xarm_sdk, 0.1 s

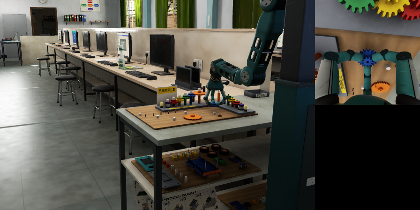R 518 -13 811, 0 1 -100, -92 39 0, 25, tips 0 -20 135, 18 10 135, -18 11 135. Base. Camera -960 968 1241, 89 -38 -24, -40 -92 0
arm.set_servo_cartesian([517.6, -13.1, 811.1, 179.9, 0.3, -112.9])
arm.set_gripper_position(142)
arm.move_thumb(0.0, -20.1, 135.0)
arm.move_index(17.8, 10.3, 135.3)
arm.move_middle(-18.3, 10.6, 135.3)
base.move(0.0, 0.0, 0.0)

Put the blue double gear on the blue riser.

arm.set_servo_cartesian([534.1, -43.2, 846.2, 179.9, 0.2, -131.6])
arm.set_gripper_position(56)
arm.move_thumb(0.0, -17.3, 133.5)
arm.move_index(12.9, 7.4, 132.5)
arm.move_middle(-12.9, 6.9, 131.6)
